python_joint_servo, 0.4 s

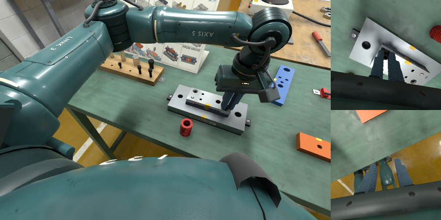R joints 102 72 -81 134 -74 102 -103, 309 -266 146, 0 0 -100, -23 -97 0, 36. L joints 90 11 -87 93 -91 94 100, 425 -21 73, 2 1 -100, -32 95 0, 10. Torso joints 336. Base. Head 24 52. Camera 98 31 406, 56 25 -79, 41 -91 0
right.servo_j([1.773, 1.263, -1.412, 2.331, -1.283, 1.779, -1.802])
right.gripper.move(0.036)
left.servo_j([1.577, 0.199, -1.513, 1.622, -1.582, 1.634, 1.749])
left.gripper.move(0.010)
torso.move(0.336)
base.move(0.000, 0.000, 0.000)
head.move(0.420, 0.909)

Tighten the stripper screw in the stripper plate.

right.servo_j([1.773, 1.266, -1.412, 2.332, -1.284, 1.779, -1.804])
left.servo_j([1.578, 0.193, -1.516, 1.616, -1.577, 1.639, 0.816])
left.gripper.move(0.000)
